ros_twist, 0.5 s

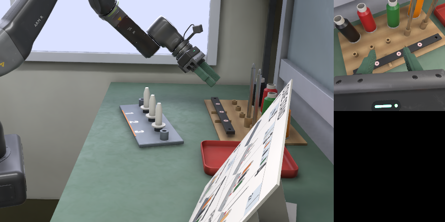R 758 98 123, 61 -48 -63, -63 -78 -1, 57. Base. Camera 171 -1023 460, 34 88 -33, 94 -35 3

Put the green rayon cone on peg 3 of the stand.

twist: {linear: {x: 0.170, y: -0.156, z: 0.020}, angular: {x: 0.02, y: 0.03, z: -0.57}}
gripper: {position: 0.057}
cmd_vel: {linear: {x: 0.000, y: 0.000}, angular: {z: 0.000}}
